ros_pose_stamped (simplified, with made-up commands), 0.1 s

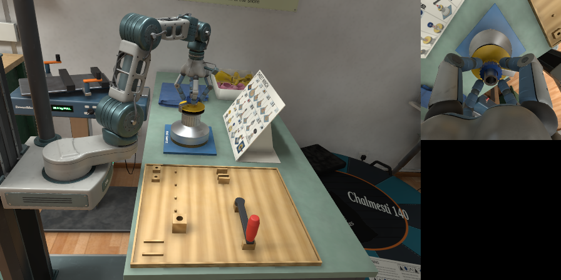R 457 354 1052, -1 0 -100, -100 -6 1, 55, tips 0 -37 157, 37 0 158, 0 37 157, -37 0 158. Base. Camera 374 -851 1550, 13 86 -50, 99 -9 10
pose: {position: {x: 0.4567, y: 0.3542, z: 1.0519}, orientation: {x: 0.727, y: -0.687, z: -0.002, w: 0.002}}
gripper: {position: 0.0547}
thumb: {thumb_x: 0.0000, thumb_y: -0.0368, thumb_z: 0.1571}
index: {index_x: 0.0373, index_y: 0.0000, index_z: 0.1578}
middle: {middle_x: 0.0000, middle_y: 0.0369, middle_z: 0.1570}
ring: {ring_x: -0.0372, ring_y: 0.0000, ring_z: 0.1575}
base: {forward: 0.0000, left: 0.0000, turn_left: 0.000}

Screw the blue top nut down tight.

pose: {position: {x: 0.4568, y: 0.3544, z: 1.0528}, orientation: {x: 0.808, y: -0.590, z: -0.002, w: -0.002}}
gripper: {position: 0.0548}
thumb: {thumb_x: 0.0000, thumb_y: -0.0366, thumb_z: 0.1571}
index: {index_x: 0.0369, index_y: 0.0000, index_z: 0.1578}
middle: {middle_x: 0.0000, middle_y: 0.0362, middle_z: 0.1568}
ring: {ring_x: -0.0373, ring_y: 0.0000, ring_z: 0.1575}
base: {forward: 0.0002, left: 0.0000, turn_left: 0.000}
